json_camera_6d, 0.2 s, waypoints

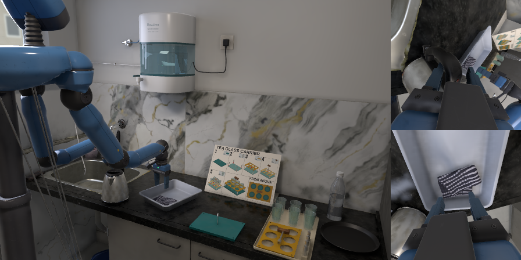R -188 306 1694, -2 97 23, 79 16 -59, 60. L -436 237 1817, 66 75 10, 75 -62 -24, 56. Base. Camera 810, 2 -97 -23
{"right": {"position": [-0.188, 0.306, 1.694], "rotation": [0.609, -0.172, 0.774, 0.793, 0.156, -0.589], "gripper": 0.060}, "left": {"position": [-0.436, 0.237, 1.817], "rotation": [0.113, -0.231, 0.966, 0.747, -0.622, -0.236], "gripper": 0.056}, "base": [0.000, 0.000, 0.000]}

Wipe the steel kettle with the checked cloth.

{"right": {"position": [-0.188, 0.305, 1.694], "rotation": [0.610, -0.184, 0.771, 0.792, 0.164, -0.588], "gripper": 0.060}, "left": {"position": [-0.438, 0.239, 1.818], "rotation": [0.113, -0.225, 0.968, 0.843, -0.494, -0.213], "gripper": 0.056}, "base": [0.000, 0.000, -0.001]}
